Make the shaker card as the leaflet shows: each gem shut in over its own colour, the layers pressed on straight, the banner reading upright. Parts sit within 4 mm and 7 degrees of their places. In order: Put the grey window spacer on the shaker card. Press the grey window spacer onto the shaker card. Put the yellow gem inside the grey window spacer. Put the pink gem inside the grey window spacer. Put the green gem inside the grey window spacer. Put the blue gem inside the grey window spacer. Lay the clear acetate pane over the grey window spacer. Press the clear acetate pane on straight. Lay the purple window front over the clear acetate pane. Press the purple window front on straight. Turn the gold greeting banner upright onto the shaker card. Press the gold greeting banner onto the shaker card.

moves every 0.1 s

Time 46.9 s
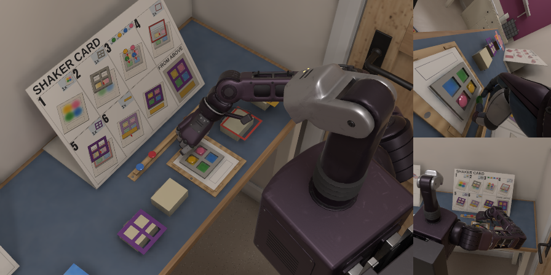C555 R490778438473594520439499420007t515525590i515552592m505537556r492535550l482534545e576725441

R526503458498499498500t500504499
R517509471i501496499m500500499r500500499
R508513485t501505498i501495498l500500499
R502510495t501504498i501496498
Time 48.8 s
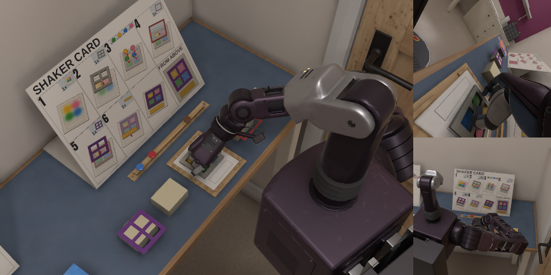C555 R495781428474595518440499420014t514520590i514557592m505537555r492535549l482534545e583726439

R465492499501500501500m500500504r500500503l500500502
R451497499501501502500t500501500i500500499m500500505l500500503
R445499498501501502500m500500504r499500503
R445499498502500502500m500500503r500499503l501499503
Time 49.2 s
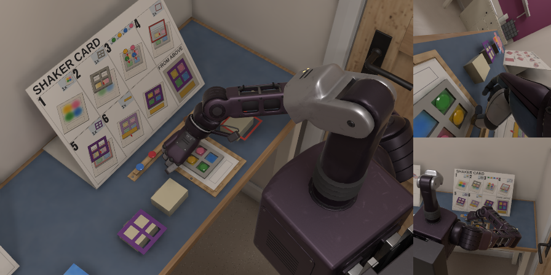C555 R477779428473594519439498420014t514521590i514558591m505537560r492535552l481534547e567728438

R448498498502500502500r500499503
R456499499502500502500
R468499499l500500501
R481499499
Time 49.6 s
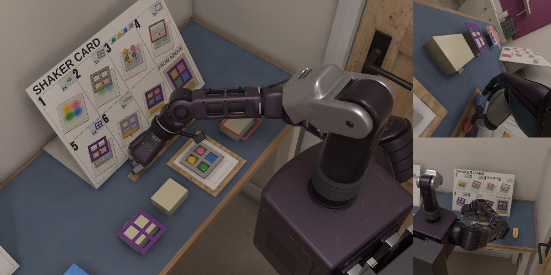C555 R459779427471594520440498420013t514521590i514558591m505537562r492534555l482533550e549728434

hold
hold
R500500499
R500500499500500501500
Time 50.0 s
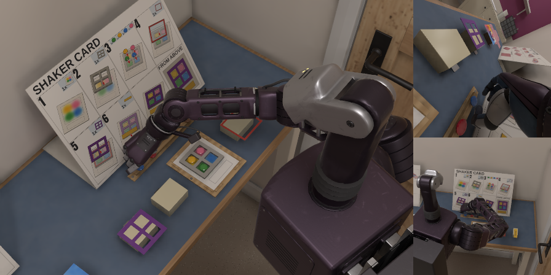C555 R457779427470593520440498420013t514521590i514558591m505537562r492534555l482533550e547728433

hold
hold
hold
R499505499501501500500
R499509499
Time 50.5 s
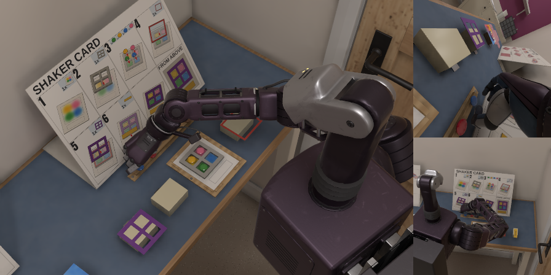C555 R457779427470593521439498420013t514521590i514558591m505537562r492534555l482533550e548728433

R499510499
R500508499
R500505499
hold
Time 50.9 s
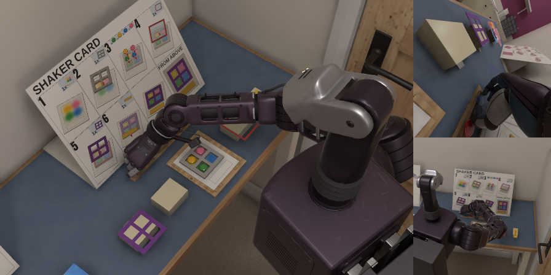C555 R457783427470593521439498421013t514521590i514558591m505537562r492534555l482533550e547730432

hold
Rt500505500i500495500
hold
hold
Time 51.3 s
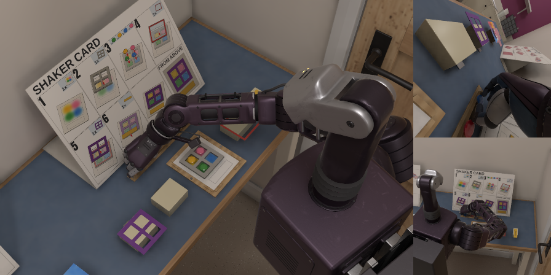C555 R457783427470593521439498421008t514525590i515554591m505537562r492534555l482533550e547730431

Ri501496500
Rt500498500i500499500
Rt501501499i501496499m500500498r500500498l500500498
Rm500500497l501500498
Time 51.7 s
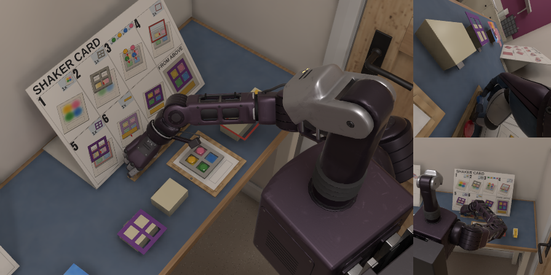C555 R457783427470593521439498421008t514524590i515553591m505537561r492534554l482533549e547730431

Rt501504499i501496499r500500497
Rm500500497l501500498
Ri500496499r500500498
Rm500500497r500500498l500500498
R500497499r500500498l500500498
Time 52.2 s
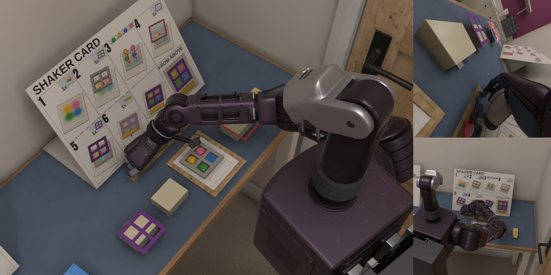C555 R457783427470593521439498421007t514525590i515552591m505537557r492534551l483533547e547730432

R500491499
R508488501t501505498m500501498r500501498l500501499e510492509
R524488503500500499500
R541492506499500499500t500504499m500500499l500501499
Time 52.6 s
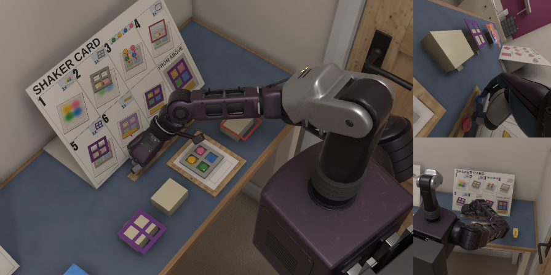C555 R461779428470593522439499421007t515525590i515552592m505538554r492534549l482534545e552727435

R553497507498500498500t500503499i501497499m500499501r499501500
R557500508m500499502l500500501
R558501508499499498500t500504498i501496498l500500501
R556501508498499498500
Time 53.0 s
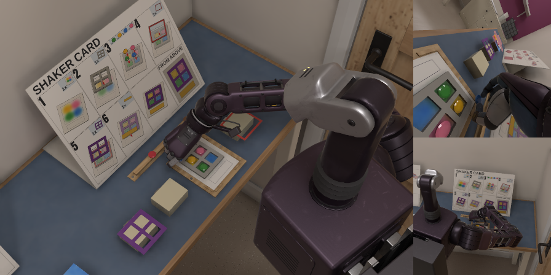C555 R484778432472594520439499421007t515525590i515552592m505537556r491535549l482534545e573726439

R553501507498500498500t500505498i500495497m500501499l500500499
R540505505r500500499
R522511503499500499500i501495498
R508513501t501504498i501496498m500500499
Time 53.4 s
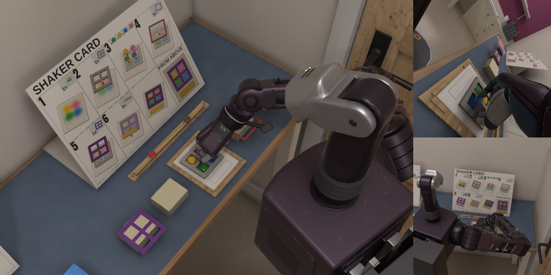C555 R500780435473595518439498421007t514525590i515552592m505538555r491535549l482534544e588724439

Rt500503499i500497499m500499500
Rm500499501r500500501l501500501
Rm500500502
Rr500500502
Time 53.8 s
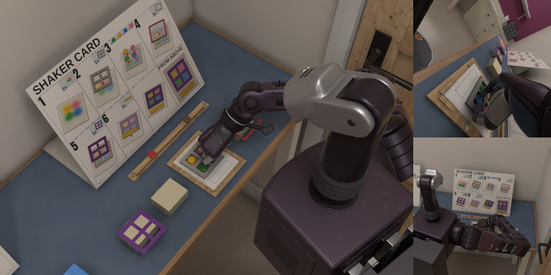C555 R501782435474595518439498421007t514525590i515552592m505537556r491535550l482534545e588725439

hold
hold
Rt500501499i500498499
Rt501500500i500499500r500500499
Rt500498500i500502500
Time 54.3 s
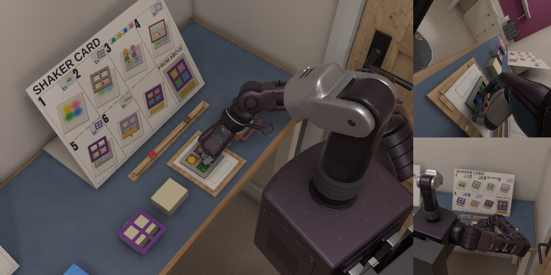C555 R501782435474595518439498421007t515525590i515552592m505537556r491535550l482534545e588725439

Rt499495501i499505500
Rt499497500i499506500m500500501r500500501l500500501
Rm500499503
Rm500499503r500500502
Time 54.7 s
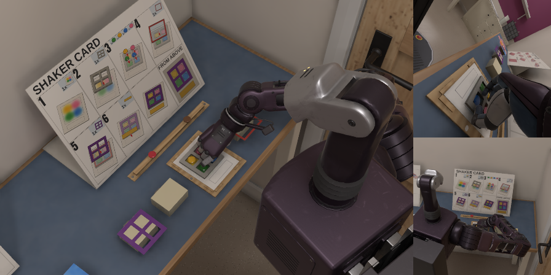C555 R501782435474595518439498421013t514521591i514557592m505537558r491535551l482534546e588725439

Rl500500501
R500496500r500500502l500500501
R501488501
R505479505m500500501l500500501
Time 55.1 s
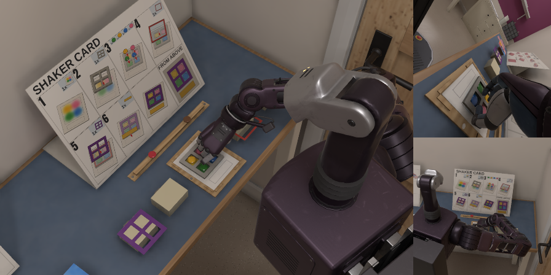C555 R501779435474595518439498421013t514521590i514558592m505536560r492535553l482534547e588724439

R511472511m500500502r500499502l500500501
R520474521500500499500r500499502l500500501
R528484530l500500501
R532493534499499498500m500500501r500500501
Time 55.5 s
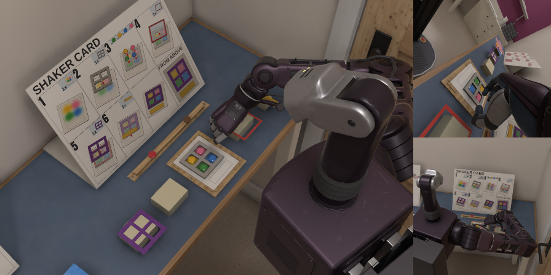C555 R511771445475595518439499421013t514521590i514558592m505536562r492534555l482534548e595717441

R531499534
R525499529
R518500520500500499500e507492501
R511500512
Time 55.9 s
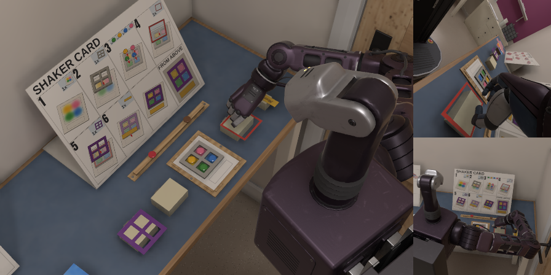C555 R520771456476596517440499420013t514521590i514558592m505536562r492534555l482534549e600714441

hold
R501499500500500499500
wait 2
R499500499
hold
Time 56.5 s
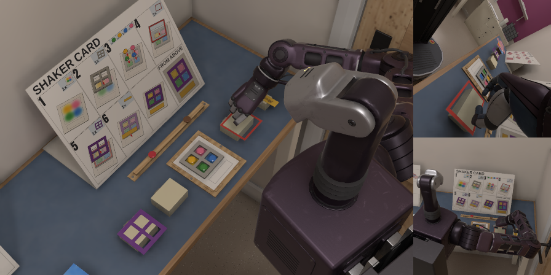C555 R521771457477596517440499420013t514521590i514558592m505536562r492534555l482534549e600713441

Rt501500501i500501501
Rt501495507i499507508
Rt500483513i498519513
Rt501473512i499525510
Rt499476505i500520503
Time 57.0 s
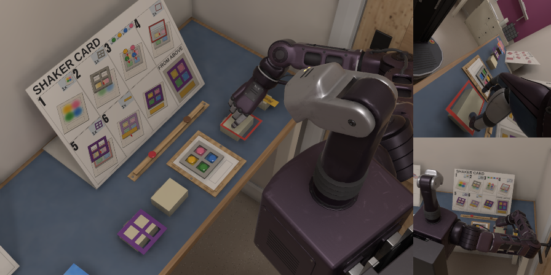C555 R521771457477596517440499420039t515505604i512578605m505536562r492534555l482534549e600713441

Rt498484499i501511498
hold
hold
hold
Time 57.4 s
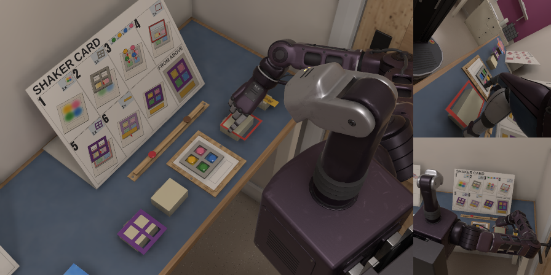C555 R521771457477596517440499420061t512489603i513589603m505536562r492534555l482534549e600713441

Ri500501500
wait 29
R500504499
R500510500
R500512500
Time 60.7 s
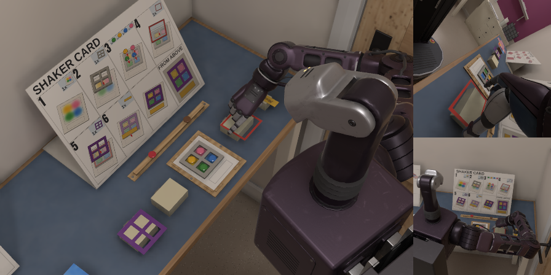C555 R521773457477596517440499420061t512489603i513589603m505536562r492534555l482534549e599714441

R500511500
R500510499
R500508499
R499504499500500501500
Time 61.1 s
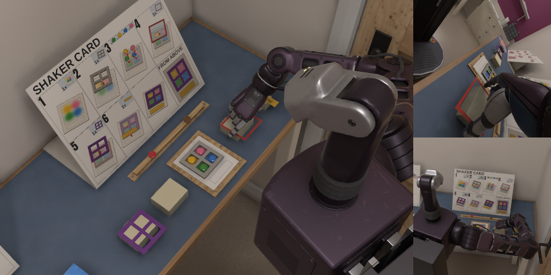C555 R521777458477596517440499420061t512489603i513589603m505536562r492534555l482534549e598716440

R499501499
hold
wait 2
Rt500506502i500495502l501499502
R500500499t500511502i500489502
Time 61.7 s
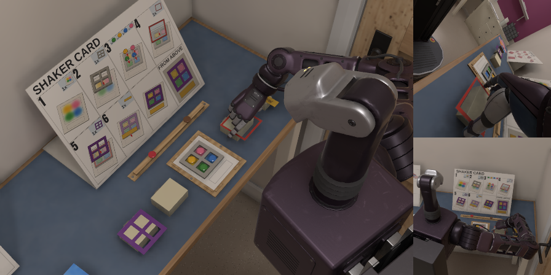C555 R521777457476596517440499420057t512492604i513587605m505536562r492534555l482533550e598717440

hold
Rt500502501i500497501
Rt500506502i500495502m500500499r500500499l500500499
Rt500508502i500492502m500500497r500500497l500500498
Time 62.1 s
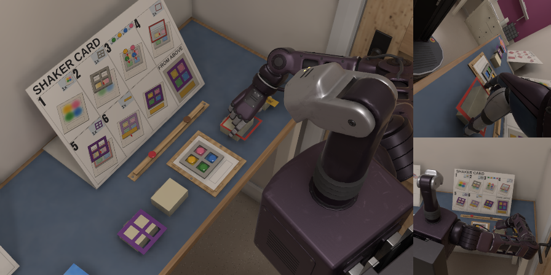C555 R521777457476596517440499420054t512494605i513585605m505536562r492534555l482533550e599717440

hold
R500501499t501508501m500500497l500500498
Rm500500497r500500498l501500498
Rr500500498
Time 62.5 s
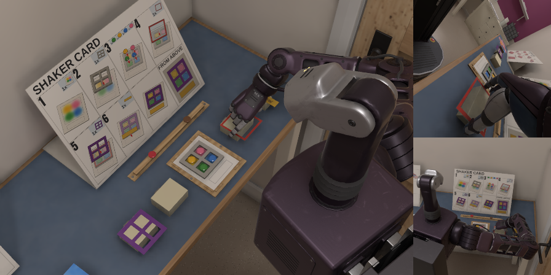C555 R521777457476596517440499420053t512495604i512584605m505536558r492534552l482533547e599717440

R499501499m500500498r500500498l500500498
R499502499
hold
Rm500501499r500501499l500501499
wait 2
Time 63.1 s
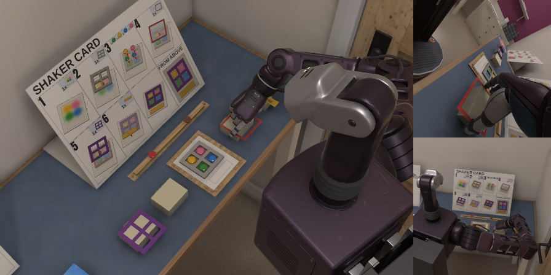C555 R521778457476596516440499420054t512494604i512584605m505537555r492535550l482534545e598717440

R500498499
R500496499
R500494499
R499494499
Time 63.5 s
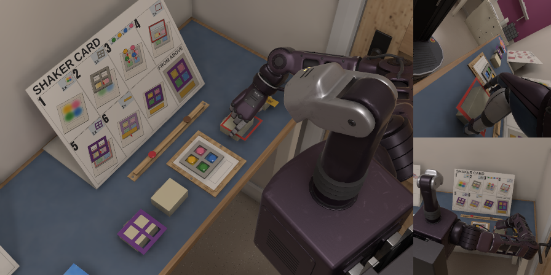C555 R521777457476596516440499420053t513495604i512584605m505537555r492535550l482534545e599716440

R499495499
hold
hold
hold
Rt499508502r500501499l500500499
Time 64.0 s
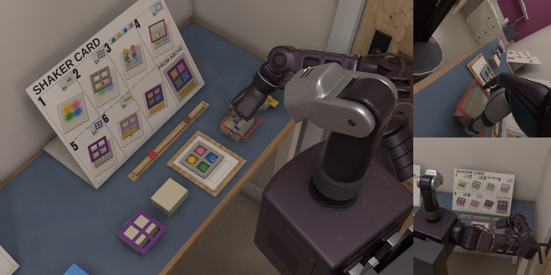C555 R521776457476596517440499420053t513495604i513584605m505537555r492535550l482534545e599716440

hold
hold
hold
R497493497
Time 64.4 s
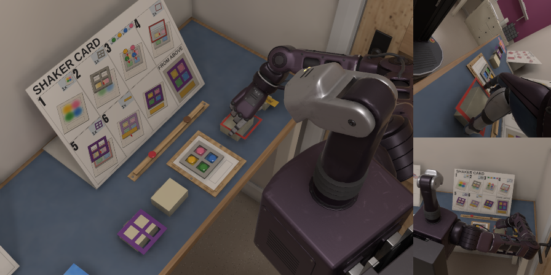C555 R521776457476596516440499420053t512495605i513584605m505537555r492536549l482534544e599716440

R493488493
R485489485
R477496477
R471500472
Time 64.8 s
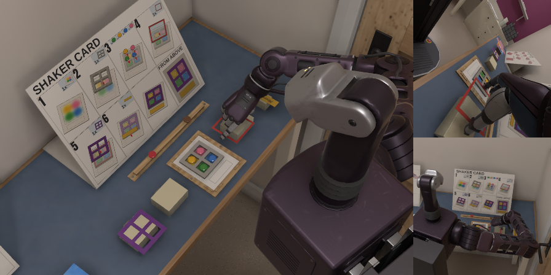C555 R514772451476596517440499420053t512495605i513584605m505537555r492536549l482534544e597716441

R470501471
R471500472500500500500e480505504
R472500472e480505503
R473502474
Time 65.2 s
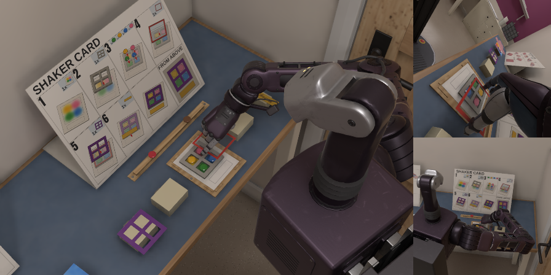C555 R502773439477596517440499420053t512495605i513584605m505537555r492536549l482534544e590719442

R475506476500500500500
R483511484
R492514492
R498510497
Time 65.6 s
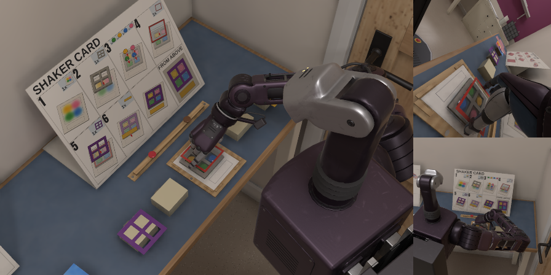C555 R497777434477596516440499420053t512495605i513584605m505537555r492536549l482534544e583723441

R500504498
hold
Rt501507501
hold
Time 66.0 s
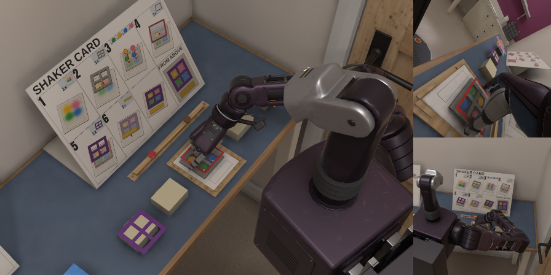C555 R497778434477596517440499420053t512495605i513584605m505537555r492536549l482534544e583723440

hold
R499503499
R499506498
R499507498
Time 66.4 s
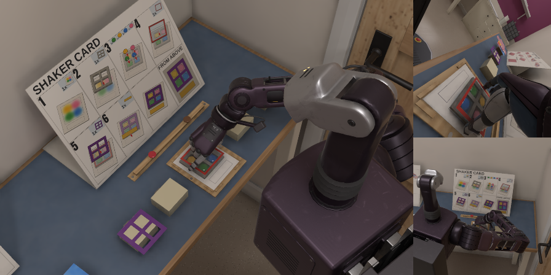C555 R496780433477596517440499420053t512495604i513584605m505537555r492536549l482534544e583724440

R499506498
hold
hold
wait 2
Rt500505501i500494501
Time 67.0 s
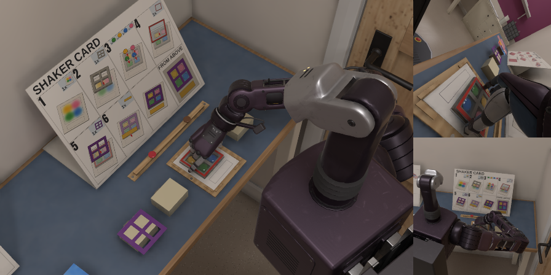C555 R496781433476596516440499420053t512495605i512584605m505537555r492536549l482534544e583725440

Rt500502500i500498500
Rt500499500i500501500
Rt500497500i500503500
Rt500495499i500504499
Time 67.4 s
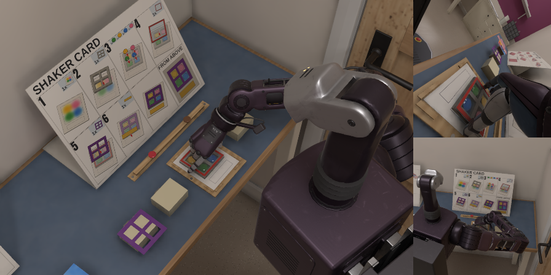C555 R496781433477596517440499420057t512492604i512587605m505537555r492536549l482534544e583725440

hold
Rm500499503r500499502l500499502
Rm500500505r500499504l501498503
R499499499500501499500m500500505l501499504
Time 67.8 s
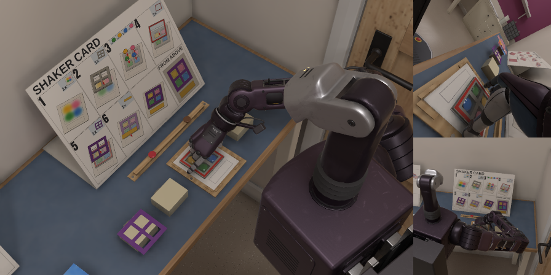C555 R496781433477596517440499420061t512489603i512589604m505537559r492535551l482533546e583725440

R499495499500501498500m500500504r500500503
R499492499499500497500l500500502
R499492500497499496500r500500502
R499494500497499495500l500500501
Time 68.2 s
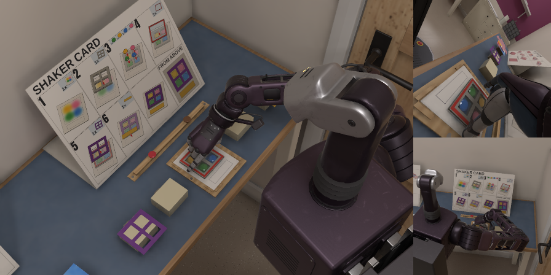C555 R496778433481597514440500420061t512489603i512589604m505537562r492535554l482533549e581723441

R499497500498500496500l500500501
Rr500499501
hold
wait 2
Rt500512501i500489501
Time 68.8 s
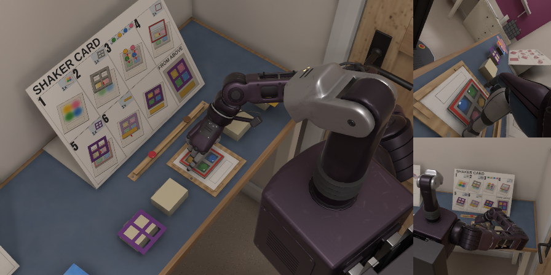C555 R496778434484598513440501420061t512489603i512589604m505537562r492534555l482533550e580723441

hold
Ri500493501
Rt500505500i500495500
Rt500505501i500493501
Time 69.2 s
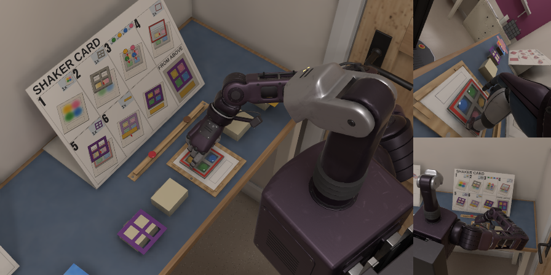C555 R496778433484598513440501420043t512501604i512578605m505537562r492534555l482533550e580723441

Rt501517500i501482500m500500498r500500498l500501499
Rt500506500i500495500m499500500r499500500l501500500
Rt501515498i501487498m500500498r500500498l500500499
R500501498t500492500i500509500m500500501r500500501l500500501
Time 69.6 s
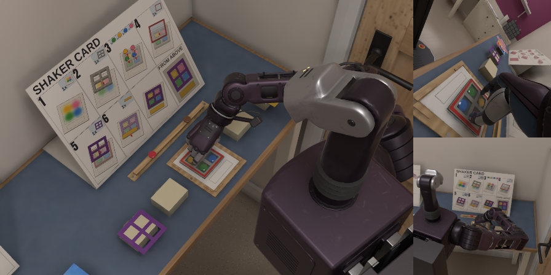C555 R496778433484598513440501420025t513513604i513565605m505537561r491534554l482533549e580723441

R499504498
R499507498m500500502
R499507498500499501500
R500505499
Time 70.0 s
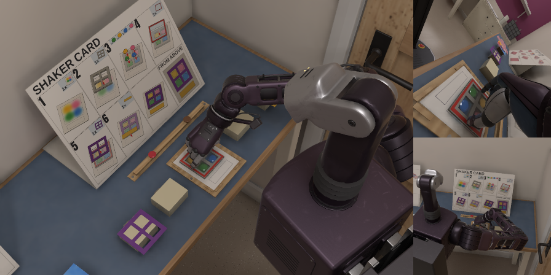C555 R496779433483598513440500420037t513505605i512572606m505536562r492534555l482533550e579724441

Rt500498500i500503500
R500502500
R500497500i501504499
R500494500
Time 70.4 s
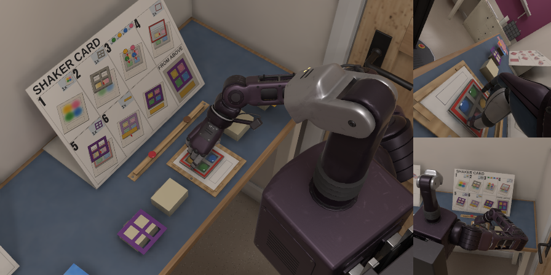C555 R496779433483598513440500420039t512504605i512575606m505537563r492534555l482533550e580724441

Rt500505500i500496500
R500497499t500500499i500499500
hold
Rt500498500
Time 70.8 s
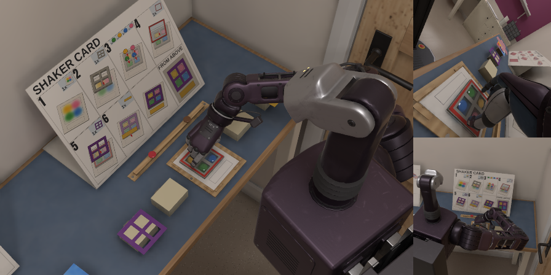C555 R496778433483598513440500420038t513505604i513574605m505537563r492534555l482533550e580723441

R497497496t500489500i500510500
R494492490t500485499i500514499
R488486481
R482483471i500505499
